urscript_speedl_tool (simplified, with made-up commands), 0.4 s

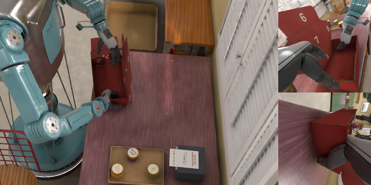R 2 1431 974, 71 69 15, -17 -4 98, 3, tips 19 36 124, 19 54 122, 5 53 125. L -59 1314 1136, -4 99 -15, -77 7 64, 80, tips 15 7 124, 21 -87 125, 4 -88 125. Base. Camera 2224, 5 81 59, 100 -6 0

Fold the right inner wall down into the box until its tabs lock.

right: speedl(in_tool([0.000, 0.000, 0.000, 0.00, 0.00, 0.00]), a=5)
right: rq_move(255)
right: set_thumb([0.000, 0.000, 0.000])
right: set_index([0.000, 0.000, 0.000])
right: set_middle([0.000, 0.000, 0.000])
left: speedl(in_tool([0.004, -0.054, 0.153, 0.01, -0.38, 0.30]), a=5)
left: rq_move(93)
left: set_thumb([0.000, -0.026, 0.000])
left: set_index([0.000, 0.011, 0.000])
left: set_middle([0.000, 0.005, 0.000])
set_base([0.000, 0.000, 0.000])
